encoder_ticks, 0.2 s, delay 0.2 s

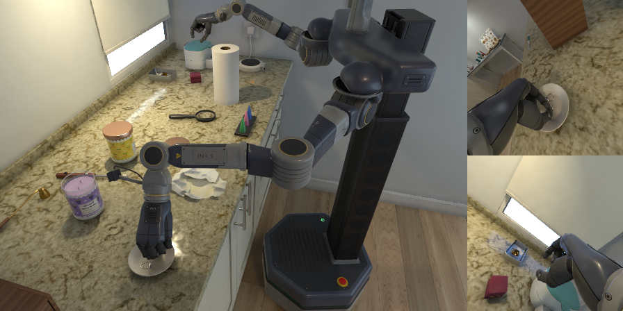R joints 83 83 -61 80 71 -56 7, 555 -556 200, 40 -10 -91, 89 -22 41, 16, tips 15 25 124, 15 68 125, 6 44 74, -10 40 66, -21 39 60. L joints 44 88 -89 47 50 -90 90, 605 504 24, 0 0 -100, -7 -100 0, 0, tips 15 -34 123, 17 -52 123, 7 -45 63, -10 -43 56, -22 -42 51. Torso joints 537. Base. Camera 423 985 678, -2 -80 -61, -100 3 -1
2990,2997,1355,2953,2853,1409,2122,16,15,25,124,15,68,125,6,44,74,-10,40,66,-21,39,60,2546,3045,1040,2588,2621,1029,3075,0,15,-34,123,17,-52,123,7,-45,63,-10,-43,56,-22,-42,51,537,0,0,2048

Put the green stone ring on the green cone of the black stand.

2991,2994,1354,2956,2850,1412,2123,16,15,25,124,15,68,125,6,44,75,-10,40,66,-21,39,59,2570,3135,1083,2649,2664,961,3014,0,16,-38,122,18,-50,122,7,-45,63,-10,-43,55,-22,-42,52,539,0,0,2048
